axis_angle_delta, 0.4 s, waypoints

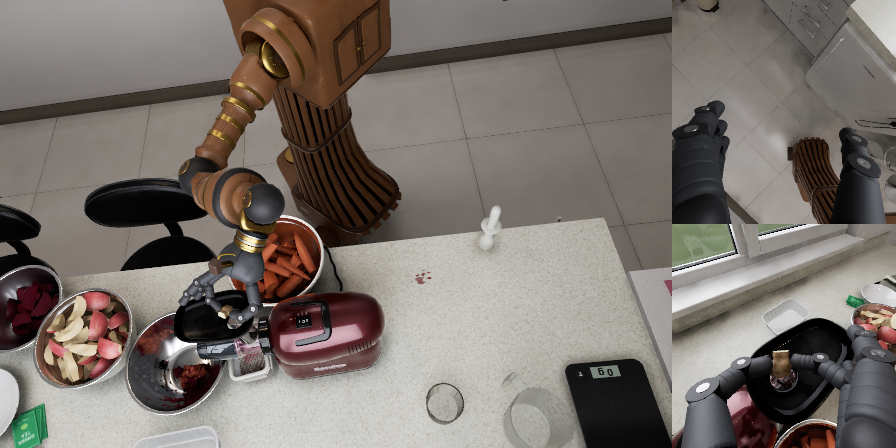R 471 -774 328, 13 -81 -57, -98 -21 7, 18, tips 0 -21 129, 23 77 145, 0 14 131, -23 78 145. L 418 373 324, 43 -6 -90, -5 -100 5, 126, tips 0 76 145, 23 -74 147, 0 -74 147, -23 -74 147. Camera 915 -784 1200, -40 29 -87, 74 66 -12

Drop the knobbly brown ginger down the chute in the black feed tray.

right position: 0.0 0.0 -1.3; rotation: 0.62 -0.07 0.79 0.2; gripper: 0.3; thumb: 0.0 0.5 -0.2; index: 0.0 0.0 0.0; middle: 0.0 -1.0 -0.6; ring: 0.0 0.0 0.0
left position: 0.0 0.0 0.0
